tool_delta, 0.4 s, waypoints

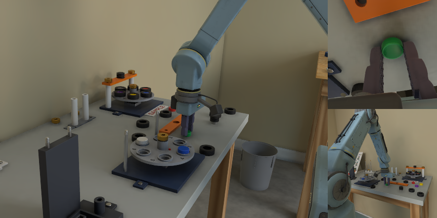R 77 348 851, 0 100 1, 49 0 87, 24. Base. Camera 367, 2 32 95, 100 -5 0

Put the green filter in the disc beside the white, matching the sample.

R500482449500500496495 B500500500
